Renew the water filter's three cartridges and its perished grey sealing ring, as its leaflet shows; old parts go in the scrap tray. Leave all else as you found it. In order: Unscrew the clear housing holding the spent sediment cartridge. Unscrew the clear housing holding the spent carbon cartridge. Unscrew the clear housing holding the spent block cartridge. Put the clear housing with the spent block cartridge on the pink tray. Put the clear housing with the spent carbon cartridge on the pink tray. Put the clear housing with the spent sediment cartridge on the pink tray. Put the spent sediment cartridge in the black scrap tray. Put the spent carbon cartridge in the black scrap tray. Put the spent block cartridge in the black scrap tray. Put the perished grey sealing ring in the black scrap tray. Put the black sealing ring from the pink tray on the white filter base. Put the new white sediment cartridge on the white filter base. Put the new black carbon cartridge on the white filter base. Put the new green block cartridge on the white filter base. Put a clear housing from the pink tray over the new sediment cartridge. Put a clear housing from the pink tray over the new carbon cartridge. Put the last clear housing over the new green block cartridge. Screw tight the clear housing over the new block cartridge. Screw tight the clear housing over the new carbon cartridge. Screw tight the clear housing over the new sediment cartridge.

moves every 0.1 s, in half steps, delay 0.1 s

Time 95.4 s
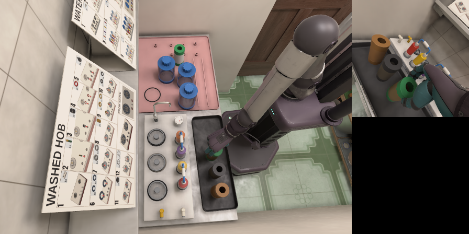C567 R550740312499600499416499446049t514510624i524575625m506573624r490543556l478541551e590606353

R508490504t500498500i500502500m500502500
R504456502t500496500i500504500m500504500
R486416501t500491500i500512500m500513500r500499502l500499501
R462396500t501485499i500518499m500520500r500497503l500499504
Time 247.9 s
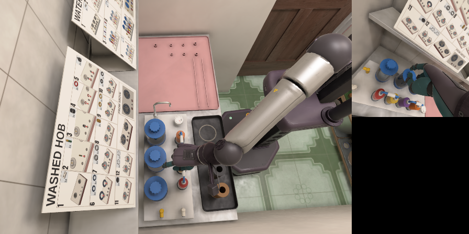C567 R510697287500600500401500512007t530553617i525609623m506541591r490534576l479533561e597607341

Rt487449500m499556522r498564534l491571534
Rt492474495m500531503r500542507l496557510
Rm500511499r500518498l497528495
Rr500509498l500510495
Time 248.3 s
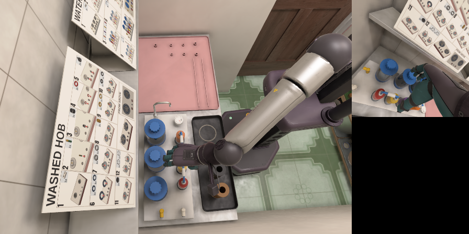C567 R510697287500600500401500512096t516491624i521606624m504602626r488597623l472594607e597607341

Rr500506499
hold
hold
hold
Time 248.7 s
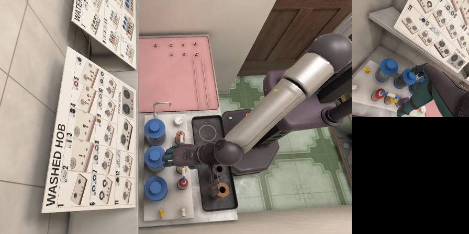C567 R510697287500600500401500512096t515488623i521606624m504606625r488607622l472602603e597607341

hold
hold
hold
hold
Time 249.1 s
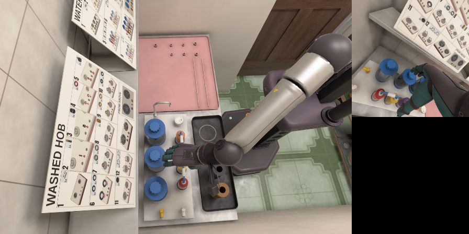C567 R510697287500600500401500512096t515488623i521606624m504606625r488607622l472602603e597607341

hold
hold
hold
hold
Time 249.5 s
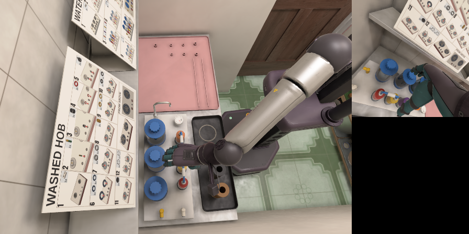C567 R510697287500600500401500512096t515488623i521606624m504606625r488607622l472602603e597607341

done
